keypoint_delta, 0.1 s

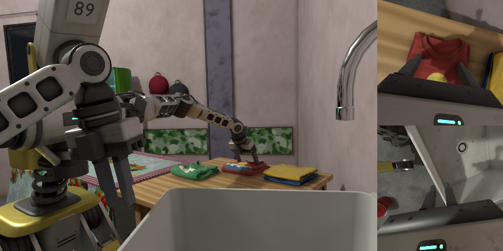R -116 167 467, 17 99 3, 91 -14 -39, 22. L 266 359 1432, 32 88 36, 73 1 -68, 88. Base. Camera 400, -1 12 99, 100 5 0

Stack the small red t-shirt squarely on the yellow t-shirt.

R500500500 L498486496501500501501500501 B500500500
